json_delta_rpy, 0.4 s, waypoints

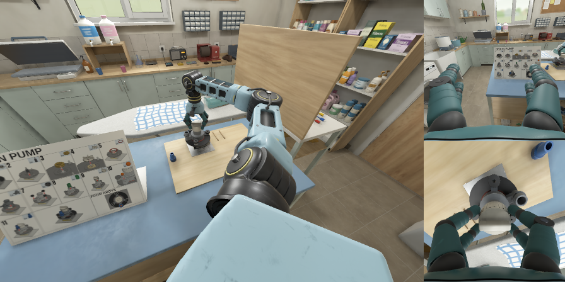R 402 -581 998, 0 0 -100, 93 36 0, 44, tips 19 -30 130, 19 30 130, -19 31 130, -19 -30 130. L 369 362 1201, 78 -63 -7, -63 -77 -6, 112, tips 19 66 131, 19 -66 131, -19 -66 131, -19 66 131. Base. Head -65 42. Camera 87 -77 1423, 31 -67 -67, -91 -42 0

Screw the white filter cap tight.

{"right": {"position": {"x": 0.1, "y": 0.1, "z": 0.2}, "rotation": {"roll": 0.1, "pitch": 0.1, "yaw": 12.0}, "grip": 0.44, "thumb": {"thumb_x": 0.0, "thumb_y": -2.4, "thumb_z": 1.0}, "index": {"index_x": 0.0, "index_y": 2.5, "index_z": 1.0}, "middle": {"middle_x": 0.0, "middle_y": 1.1, "middle_z": 0.0}, "ring": {"ring_x": 0.0, "ring_y": -1.6, "ring_z": 0.0}}, "left": {"position": {"x": 0.1, "y": -0.1, "z": 0.0}}}
